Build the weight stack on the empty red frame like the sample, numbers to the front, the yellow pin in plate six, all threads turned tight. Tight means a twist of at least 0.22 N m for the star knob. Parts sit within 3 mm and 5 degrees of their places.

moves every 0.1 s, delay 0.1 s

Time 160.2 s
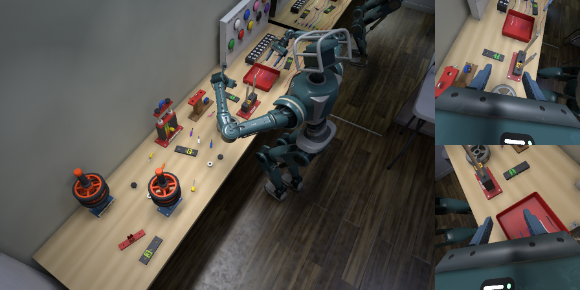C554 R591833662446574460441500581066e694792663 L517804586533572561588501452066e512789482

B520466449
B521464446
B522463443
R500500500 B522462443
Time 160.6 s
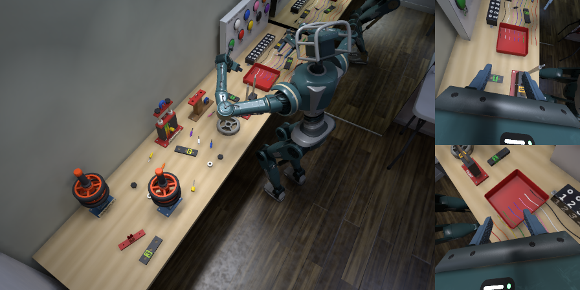C554 R612833682441574468453500588066e711792668 L528804617541572556580501440066e508789510

B522461442
B522462442
B522462442
B521463443
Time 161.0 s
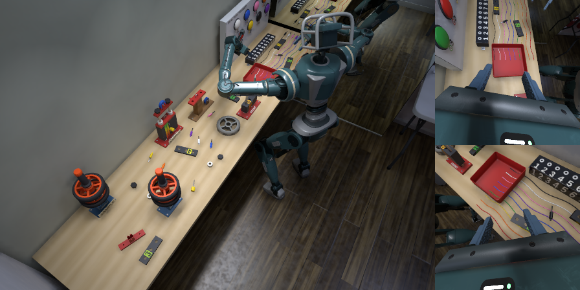C554 R646833705435574481472500596066e743792671 L551804658551572546566501425066e510789563

B521464446
B520466449
B518469452
B517472456
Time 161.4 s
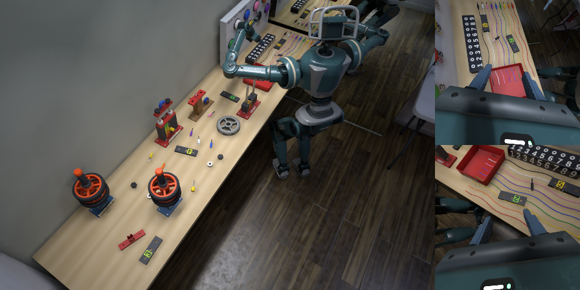C554 R676833718433574491488500599066e766792669 L575804687558572537554501416066e519789599

B515475461
B513478466
B511481472
B509485478
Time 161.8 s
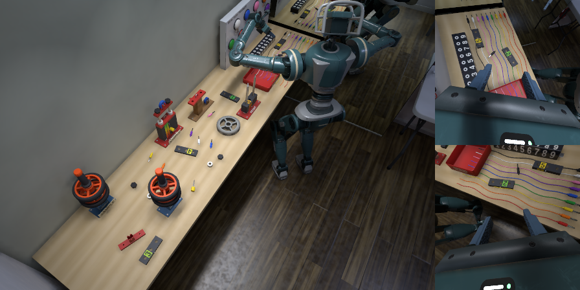C554 R697833723433574499499500600066e781792665 L593804703562572531544501410066e528789622

B507490484
B504494490
hold
hold
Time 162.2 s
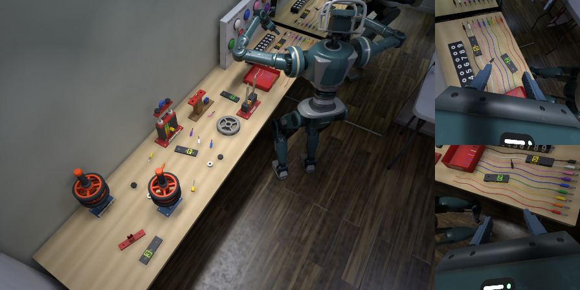C554 R704833725433574501502500600066e786792664 L599804708563572529541501409066e532789629

hold
hold
hold
hold
L501501501
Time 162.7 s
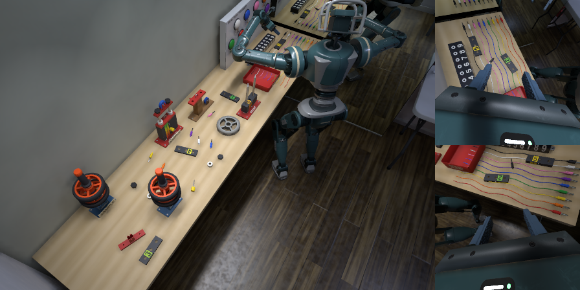C554 R703833724433574501502500600066e786792664 L599804708563572529541501409066e531789629

L505504506
L510508513
L516514522
L520519530500499500500
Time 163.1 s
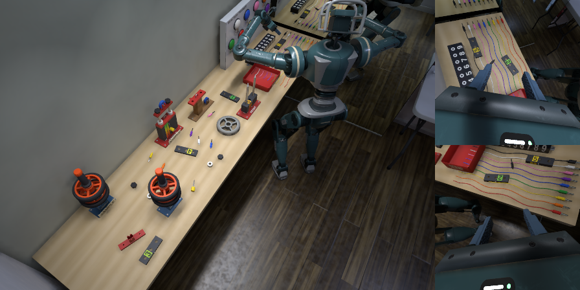C554 R703833724433574501502500600066e786792664 L603808714563572529541501409066e534790635

L522525537501496498500
L523530542502492497506
L521533543502488496500
L519535543503486495511
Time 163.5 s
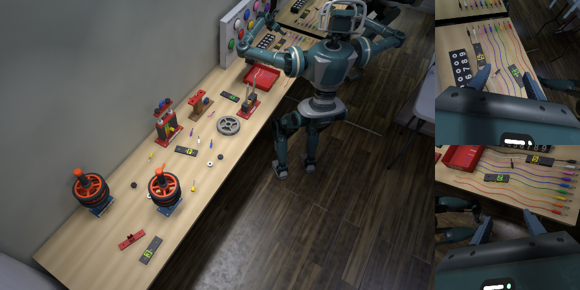C554 R703833724433574501502500600066e786792664 L611818729562570535548501413072e539794645

L517537542503485495500
L516537542504484495508e518515519
L516538542504484496500e521514520
L515536540504485496508e523517519
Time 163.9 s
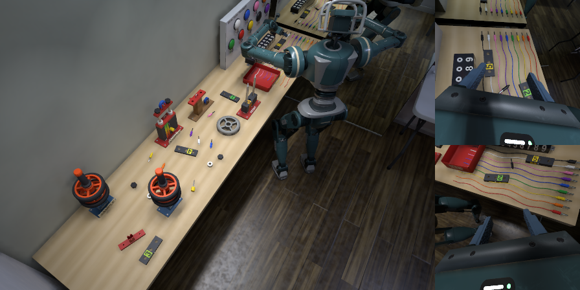C554 R703833724433574501502500600066e786792664 L619835747557564552567500425088e547801654

L513531534504487497500e522519515
L510524526504490498500e524534509
L508519522503492498500e528546503
L507522523502491498500e532544502
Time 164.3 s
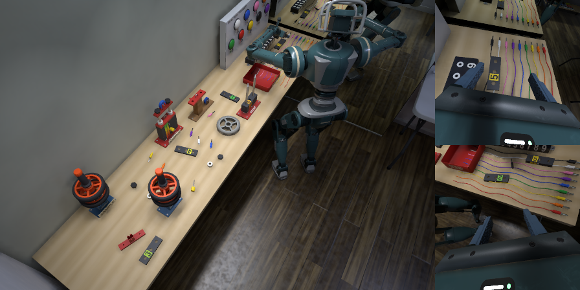C554 R703833724433574501502500600066e786792664 L625848762550558564579501438096e560817661

L509525526503491498500e535534505
L509524524503492498500e533524505
L507518517502495499500e527517504
L504511510501497500500e518511503
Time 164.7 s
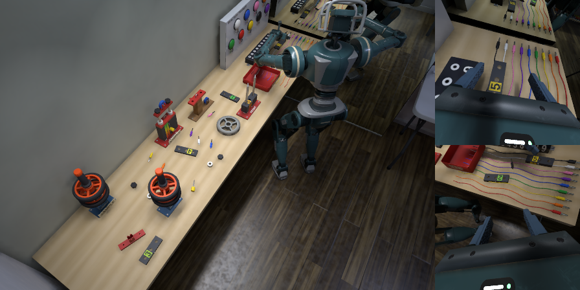C554 R703833724433574501502500600066e786792664 L628857771544555571585500447096e572827663

L501505505e509505501
hold
L500500500
hold
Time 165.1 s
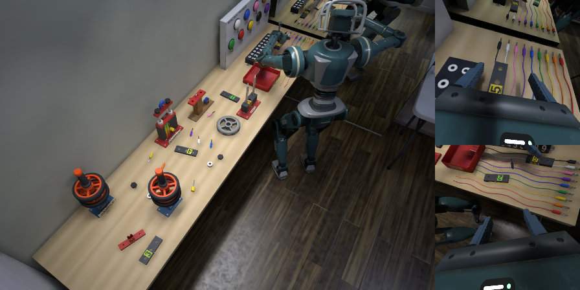C554 R703833724433574501502500600066e786792664 L629859773543555572586501448096e577829664

L500503500
L500510499500501499500e505508497
L500519498e508513494
L500527497500501499500
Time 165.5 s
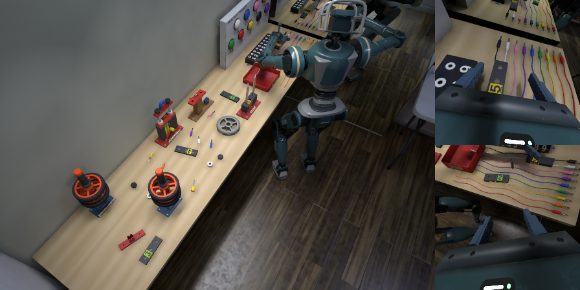C554 R703833724433574501502500600066e786792664 L629864772544554571585500447096e579832663

L499529497500502500500
L499526498500501500500
L500520499
L501513499
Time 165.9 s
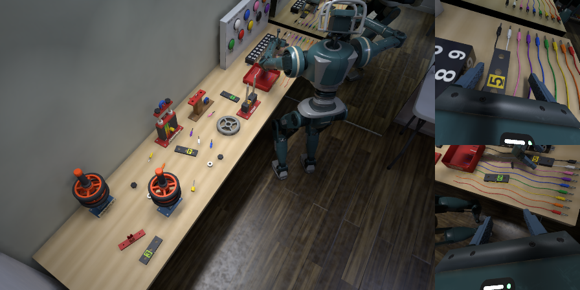C554 R703833724433574501502500600066e786792664 L628874771545554571584500446096e581835661

L500509499
L500504500
hold
hold
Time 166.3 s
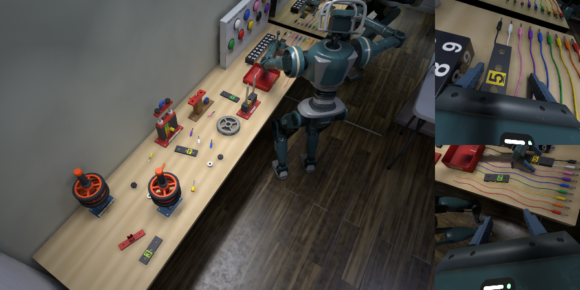C554 R703833724433574501502500600066e786792664 L628878771545554571584500446096e583836661

L500500500500500500460
L500501500500500500460
L500501500500500500460
L500500500500500500460
L502500500500501500460
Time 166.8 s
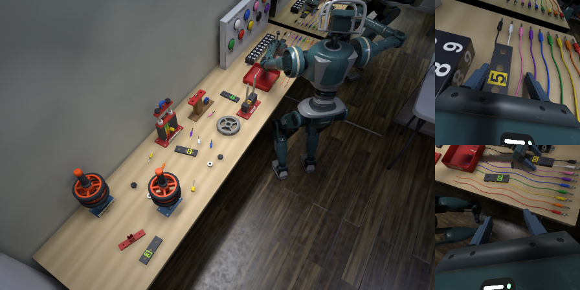C554 R703833724433574501502500600066e786792664 L628878771545554571584500447073e583836661

L502500499500501500465
L502500499500500500460
L501500499500500500460
L500499500500500500490
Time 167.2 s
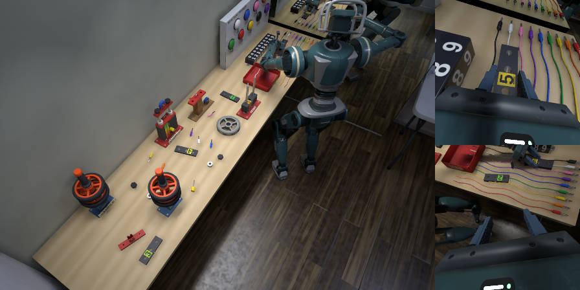C554 R703833724433574501502500600066e786792664 L628878771545554571584500446044e583837661

L500499500500500500490
L500496500500500500490
L500489500
L500479500500501500500
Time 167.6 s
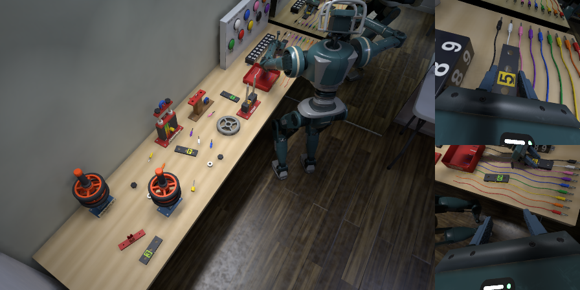C554 R703833725433574501502501600066e786792664 L628877771545555570584500446044e582836661

L500471499501502499500
L499466496501504499500
L499460491501507500500e481489500
L499455487501509500500e478486500
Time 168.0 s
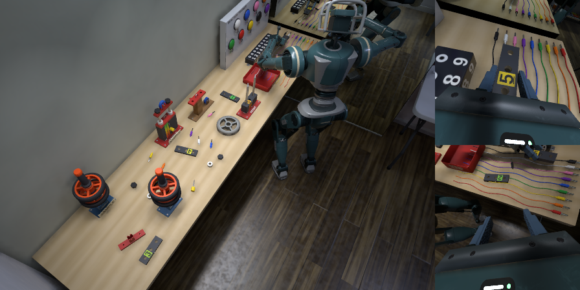C554 R703833725433574501502500600066e786792664 L628865770548555568582500442044e579834661

L498453484501510500500e478485499
L498451483501511499500e480485500
L498450482501512499500e483484501
L498450482501513500500e486482503
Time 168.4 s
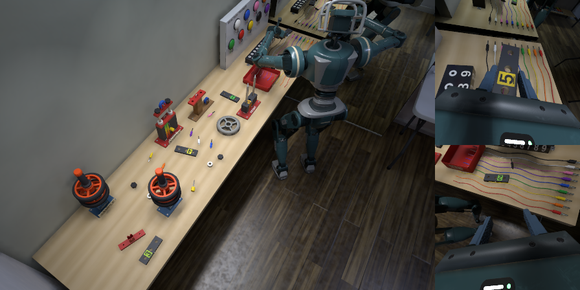C554 R703833724433574501502501600066e786792664 L628845763558555560572500430044e569828661

L498450482501513500500e488481504
L498451481501513499500e490481504
L497450481501513499500e492480505
L496450482500513499500e494477507
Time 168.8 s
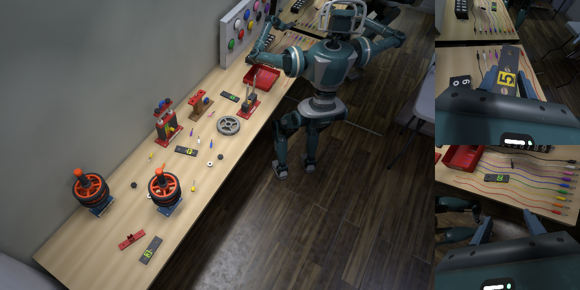C554 R703833725433574501502500600066e786792664 L627824755569555548557500418044e564820662

L497451482500513499500
L496450481501513499500
L495451481501512500500
L494451482500512500500
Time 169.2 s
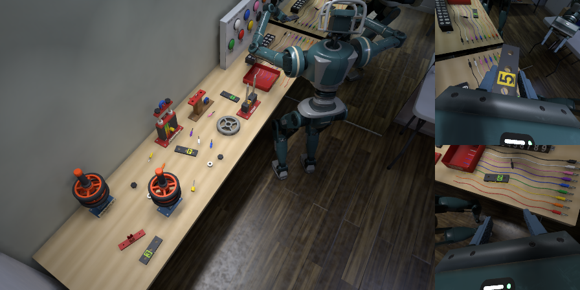C554 R703833724433574501502500600066e786792664 L625803747577554533539500408044e562810665

L494451482500512499500
L493453481501511499500
L491455481501511499500
L490459483500509499500
